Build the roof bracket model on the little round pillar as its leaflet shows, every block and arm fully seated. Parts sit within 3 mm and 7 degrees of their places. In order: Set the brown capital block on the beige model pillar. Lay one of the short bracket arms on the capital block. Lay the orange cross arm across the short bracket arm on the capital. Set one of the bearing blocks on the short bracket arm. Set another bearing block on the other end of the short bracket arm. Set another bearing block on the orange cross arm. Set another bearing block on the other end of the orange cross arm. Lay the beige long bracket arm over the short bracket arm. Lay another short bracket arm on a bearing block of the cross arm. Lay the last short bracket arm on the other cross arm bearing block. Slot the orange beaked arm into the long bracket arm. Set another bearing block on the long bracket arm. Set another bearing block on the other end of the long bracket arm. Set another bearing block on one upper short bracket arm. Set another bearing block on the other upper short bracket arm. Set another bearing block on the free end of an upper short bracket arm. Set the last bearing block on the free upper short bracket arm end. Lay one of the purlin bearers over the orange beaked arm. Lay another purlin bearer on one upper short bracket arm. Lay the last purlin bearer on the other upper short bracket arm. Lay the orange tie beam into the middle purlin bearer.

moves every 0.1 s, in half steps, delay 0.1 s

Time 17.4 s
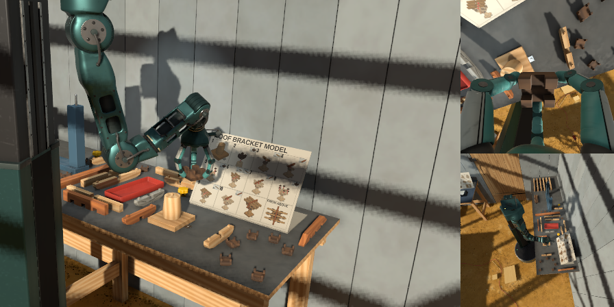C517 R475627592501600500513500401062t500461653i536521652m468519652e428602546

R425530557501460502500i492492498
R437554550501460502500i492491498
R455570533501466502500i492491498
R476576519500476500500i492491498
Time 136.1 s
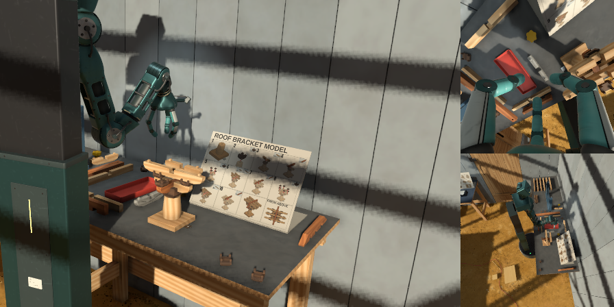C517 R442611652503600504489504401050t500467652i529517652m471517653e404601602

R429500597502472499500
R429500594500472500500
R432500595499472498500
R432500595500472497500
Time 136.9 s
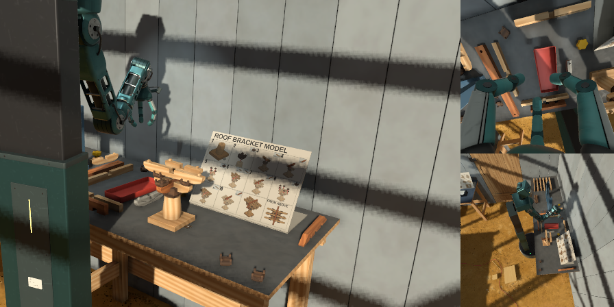C517 R414611691505600503529502404050t500467652i529517652m471517653e400595623

R430500596502472499500
R432500595502472499500
R430500596503472498500
R430500596503472498500
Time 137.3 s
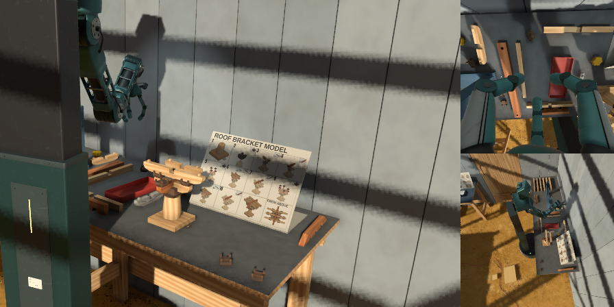C517 R399611710506600504547500412050t500467652i529517652m471517653e396588637

R432500595503472498500
R435498592503474498500
R442498582502476499500
R452500566502480499500
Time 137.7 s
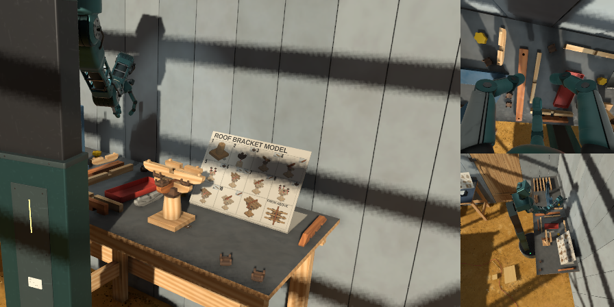C517 R385612730508600505563499423050t500467652i529517652m471517653e390576651

R474500538
hold
hold
hold
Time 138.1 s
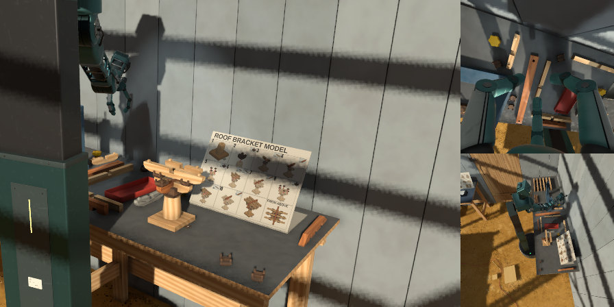C517 R378612738508599506570499429050t500467652i529517652m471517653e387567658

R503500500
R501500502
B503500505
B509500519
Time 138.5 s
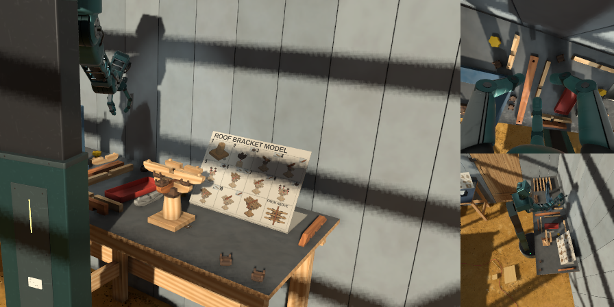C517 R379611738508599507570499428050t500467652i529517652m471517653e387568657

R498500501 B518501538
R498504504500498500500 B523501550
R495506507 B523501548
R498504504 B516501533
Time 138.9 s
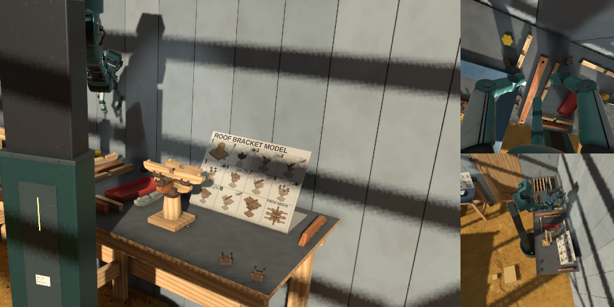C517 R365611743507599508576500435050t500467652i529517652m471517653e380568663

hold
R507492492
hold
hold
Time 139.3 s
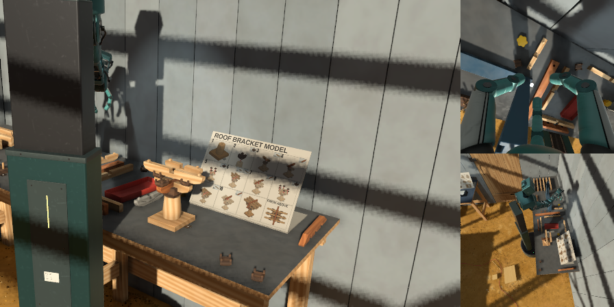C517 R355612747507599508580499440050t500467652i529517652m471517653e376568667

hold
R497506505
hold
hold
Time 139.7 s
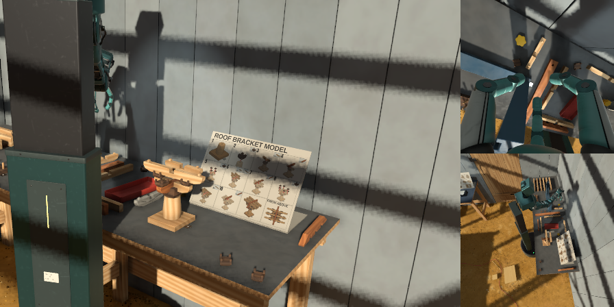C517 R356612746507599508580499440050t500467652i529517652m471517653e376568667

hold
hold
hold
R500506503
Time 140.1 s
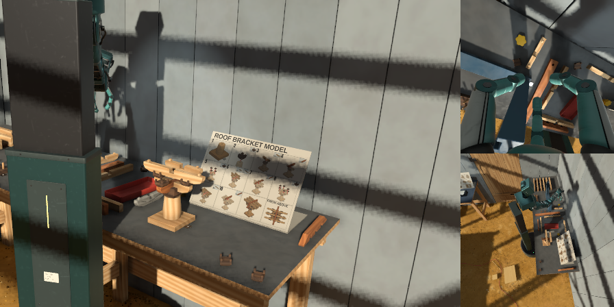C517 R356611746507599508580500440050t500467652i529517652m471517653e376568667

R500514500e500514500
R500526497e500530500
R500540497e500542500
R500550500e500544500
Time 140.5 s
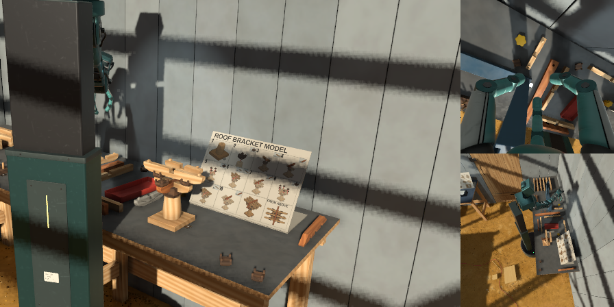C517 R356614746507599508580499440050t500467652i529517652m471517653e376571667

R500554503e500544500
R498552501e500546500
R500546500e500546500
R500544500e500546500
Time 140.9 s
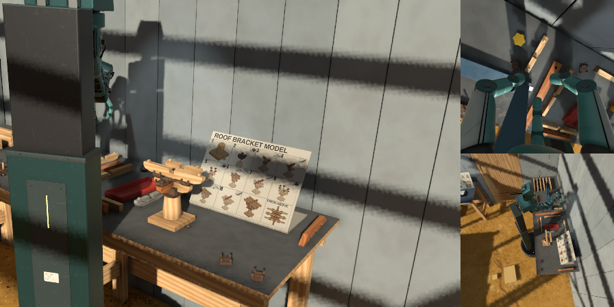C517 R356625746507599508580499440050t500467652i529517652m471517653e376580667

R502542499e500544500
R500544500e500544500
R500544500e500544500
R500544500e500544500
